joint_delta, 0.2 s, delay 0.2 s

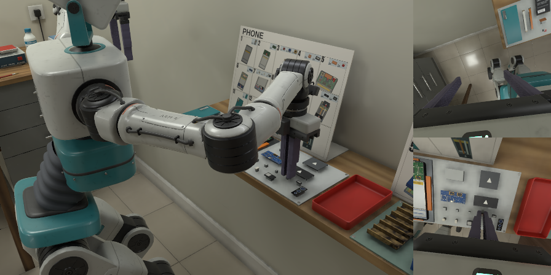R joints 99 66 -92 100 -85 95 -155, 450 -360 23, 0 0 -100, 17 -99 0, 7. L joints 149 69 -97 127 -42 114 -113, 235 281 218, 0 0 -100, 0 -100 0, 128. Torso joints 212. Base. Camera -88 -1009 569, 38 79 -47, 89 -45 -4

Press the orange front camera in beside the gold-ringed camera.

R538441481485527507544501 L501499500498501501500500 T499 B500500500
